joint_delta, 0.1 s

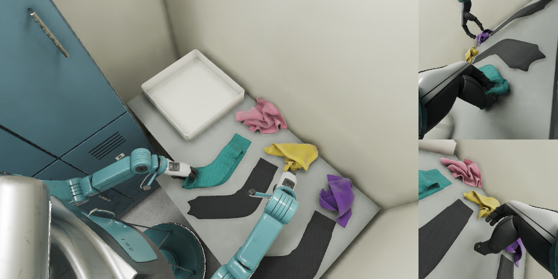R joints 27 12 3 102 12 -87 0, 541 -298 903, 0 0 -100, 100 0 0, 60, tips 15 9 124, 21 84 125, 4 84 125. L joints 11 13 -32 111 28 -62 -18, 403 21 821, 11 -14 -98, -59 79 -17, 14, tips 15 -31 125, 21 -60 126, 4 -60 126. Torso joints 334. Base. Camera 266 -257 1744, 31 30 -90, 57 -82 -7

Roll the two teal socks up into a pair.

R500500500500500500500499t500500500i500500500m500501500 L500500500498499500500486t500495500i500505500m500505499 B500500500
